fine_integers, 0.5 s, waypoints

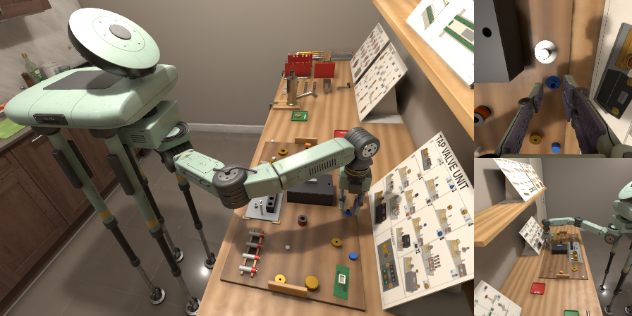R 840 -58 51, 0 0 -100, 100 -1 0, 30. Base. Camera 723 -694 727, -28 75 -60, 96 26 -12
83999,-5819,5118,22316,22112,37,3023,0,0,0

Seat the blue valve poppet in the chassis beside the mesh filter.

84084,-5617,3941,22311,22119,28,820,-10,25,-1
